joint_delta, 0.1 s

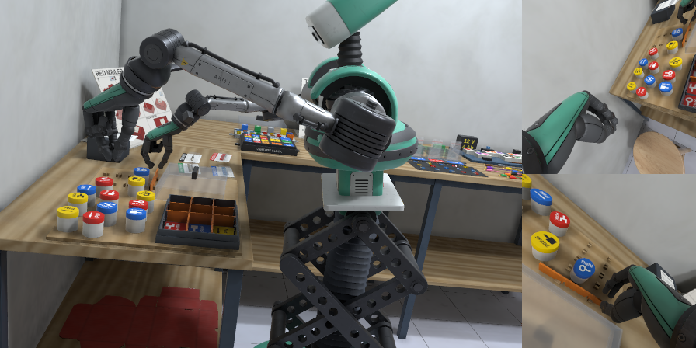R joints 67 48 -66 107 42 -69 49, 560 -138 854, 0 1 -100, 99 15 0, 12, tips 15 34 124, 23 62 125, 6 61 125, -10 41 66, -21 39 59. L joints 81 92 -57 97 105 -70 -21, 477 458 1046, 1 0 -100, -90 43 -1, 0, tips 15 -42 124, 24 -51 125, 6 -50 125, -10 -41 60, -22 -40 54. Torso joints 221. Camera 169 1317 1298, 5 -96 -28, -99 -9 13

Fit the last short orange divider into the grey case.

R487498495493485514504488t501511497i500494498m500495498r500500497l501500497 Lt501497499i499502499m500502499r500500499l501500500
